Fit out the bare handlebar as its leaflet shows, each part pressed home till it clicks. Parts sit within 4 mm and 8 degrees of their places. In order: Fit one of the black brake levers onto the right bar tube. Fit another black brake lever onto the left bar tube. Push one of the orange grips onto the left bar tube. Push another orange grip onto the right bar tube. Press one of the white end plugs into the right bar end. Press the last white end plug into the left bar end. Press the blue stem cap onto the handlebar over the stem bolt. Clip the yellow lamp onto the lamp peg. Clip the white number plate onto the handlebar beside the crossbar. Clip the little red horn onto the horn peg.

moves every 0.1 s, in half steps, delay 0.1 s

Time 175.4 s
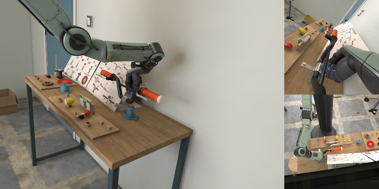C519 R493589512499600502449498586016t519538649i531572650m507572649r487551567e438524449

R501502503
hold
hold
hold
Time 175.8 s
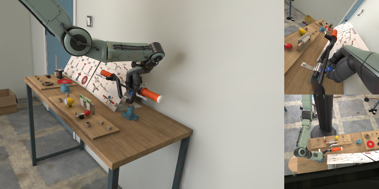C519 R494588512499600502449498586016t520538649i531573650m509573650r487551567e438524449

hold
R498500499
R498494499
R498494499
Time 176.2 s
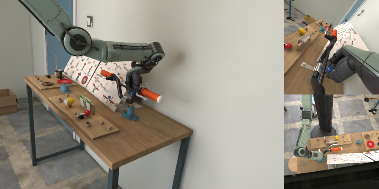C519 R493588512499600502449498586016t520538649i531572650m509573650r487551567e438524449

hold
hold
Rt501517495i499492498m499491497
R498498499t501500500i501500500m500499500
